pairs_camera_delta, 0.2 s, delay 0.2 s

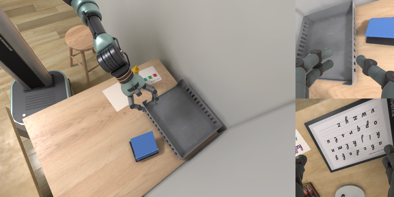R -817 207 387, -15 42 89, 94 -23 27, 126, tips 0 -75 146, 12 74 147, -12 74 147. L 2 24 637, 51 64 57, -80 60 4, 38, tips 0 28 145, 12 -27 146, -12 -27 146. Camera 732, 15 -42 -89

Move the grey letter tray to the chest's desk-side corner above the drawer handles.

R: position x=-5 y=+12 z=+28 rotation rx=+0.0 ry=+0.1 rz=+0.0 | L: position x=-4 y=+13 z=+27 grip=+1 thumb thumb_x=+0 thumb_y=+0 thumb_z=+0 index index_x=+0 index_y=-1 index_z=+0 middle middle_x=+0 middle_y=-1 middle_z=+0
